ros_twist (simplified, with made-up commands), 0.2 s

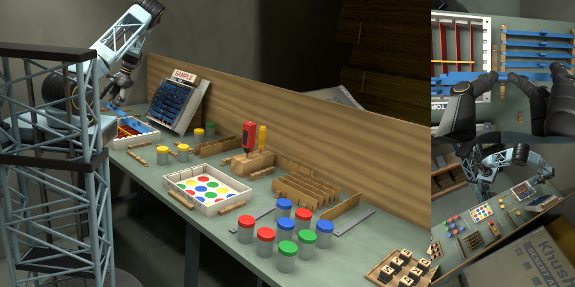R 745 116 125, -21 31 -93, 70 70 8, 17, tips 0 -22 176, 30 102 173, 0 19 178, -30 97 175. Base. Camera -1079 -597 672, 93 7 -37, 10 -99 6

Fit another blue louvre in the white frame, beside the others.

twist: {linear: {x: -0.163, y: -0.159, z: -0.002}, angular: {x: 0.00, y: 0.00, z: 0.00}}
gripper: {position: 0.002}
thumb: {thumb_x: 0.000, thumb_y: 0.000, thumb_z: 0.000}
index: {index_x: 0.000, index_y: -0.015, index_z: 0.008}
middle: {middle_x: 0.000, middle_y: -0.005, middle_z: -0.003}
ring: {ring_x: 0.000, ring_y: -0.006, ring_z: 0.002}
cmd_vel: {linear: {x: 0.000, y: 0.000}, angular: {z: 0.00}}
